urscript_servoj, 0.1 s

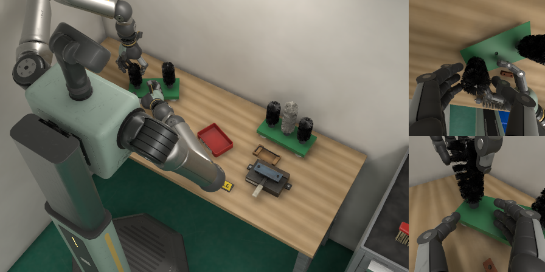R joints 22 21 -66 98 -8 -20 120, 474 179 68, 44 81 -38, 88 -48 1, 63, tips 0 -41 145, 23 40 146, 0 40 147, -23 40 146. L joints 109 41 -123 110 -66 6 -107, 495 232 154, 1 1 -100, 12 -99 -1, 59, tips 0 37 145, 23 -33 146, 0 -40 147, -23 -34 146. Torso joints 786. Base. Camera -534 -845 1696, 47 34 -81, 55 -83 -3
servoj([0.3879, 0.3581, -1.1566, 1.7181, -0.1435, -0.3457, 2.0938]) # right
rq_move(127) # right
set_thumb([0.000, -0.041, 0.145]) # right
set_index([0.023, 0.040, 0.146]) # right
set_middle([0.000, 0.040, 0.147]) # right
set_ring([-0.023, 0.040, 0.146]) # right
servoj([1.8995, 0.7136, -2.1474, 1.9205, -1.1577, 0.1036, -1.8604]) # left
rq_move(135) # left
set_thumb([0.000, 0.037, 0.145]) # left
set_index([0.023, -0.033, 0.146]) # left
set_middle([0.000, -0.040, 0.147]) # left
set_ring([-0.023, -0.034, 0.146]) # left
set_torso([0.786])
set_base([0.000, 0.000, 0.0000])

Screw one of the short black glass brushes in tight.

servoj([0.3882, 0.3576, -1.1544, 1.7113, -0.1565, -0.3448, 2.1094]) # right
rq_move(126) # right
set_thumb([0.000, -0.042, 0.145]) # right
set_middle([0.000, 0.041, 0.147]) # right
set_ring([-0.023, 0.041, 0.147]) # right
servoj([1.8749, 0.7246, -2.1037, 1.9185, -1.1920, 0.0895, -1.4037]) # left
rq_move(126) # left
set_thumb([0.000, 0.040, 0.145]) # left
set_index([0.023, -0.038, 0.146]) # left
set_middle([0.000, -0.042, 0.147]) # left
set_ring([-0.023, -0.038, 0.146]) # left
set_torso([0.784])
set_base([0.000, 0.000, -0.0005])
